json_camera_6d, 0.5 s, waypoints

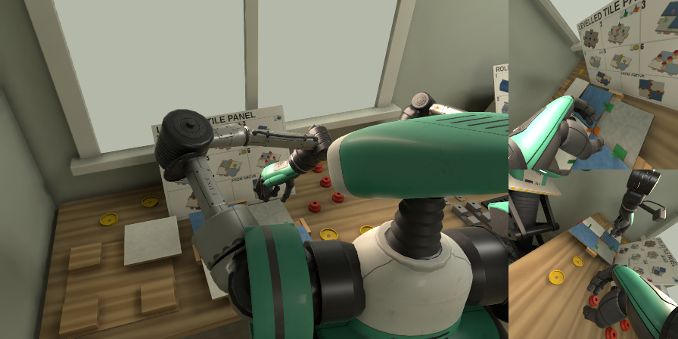R 376 8 1060, 0 80 60, -94 21 -28, 26, tips 15 26 124, 24 68 125, 6 68 125, -10 40 66, -22 39 60. L 57 74 973, 0 79 61, 98 11 -15, 30, tips 15 -25 124, 24 -69 125, 6 -69 126, -10 -41 66, -21 -39 60. Base. Camera 798, 0 -80 -60
{"right": {"position": [0.376, 0.008, 1.060], "rotation": [0.348, 0.562, -0.750, -0.938, 0.209, -0.278], "gripper": 0.026, "thumb": [0.015, 0.026, 0.124], "index": [0.024, 0.068, 0.125], "middle": [0.006, 0.068, 0.125], "ring": [-0.010, 0.040, 0.066], "little": [-0.022, 0.039, 0.060]}, "left": {"position": [0.057, 0.074, 0.973], "rotation": [0.192, -0.596, 0.779, 0.981, 0.114, -0.154], "gripper": 0.030, "thumb": [0.015, -0.025, 0.124], "index": [0.024, -0.069, 0.125], "middle": [0.006, -0.069, 0.126], "ring": [-0.010, -0.041, 0.066], "little": [-0.021, -0.039, 0.060]}, "base": [0.000, 0.000, 0.000]}

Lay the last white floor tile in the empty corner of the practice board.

{"right": {"position": [0.373, 0.008, 1.059], "rotation": [0.348, 0.562, -0.750, -0.937, 0.213, -0.276], "gripper": 0.026, "thumb": [0.015, 0.027, 0.124], "index": [0.024, 0.068, 0.125], "middle": [0.006, 0.068, 0.125], "ring": [-0.010, 0.040, 0.066], "little": [-0.022, 0.039, 0.060]}, "left": {"position": [0.054, 0.075, 0.972], "rotation": [0.192, -0.597, 0.779, 0.981, 0.113, -0.155], "gripper": 0.030, "thumb": [0.015, -0.025, 0.124], "index": [0.024, -0.069, 0.125], "middle": [0.006, -0.069, 0.126], "ring": [-0.010, -0.041, 0.065], "little": [-0.021, -0.039, 0.060]}, "base": [0.004, -0.011, -0.060]}
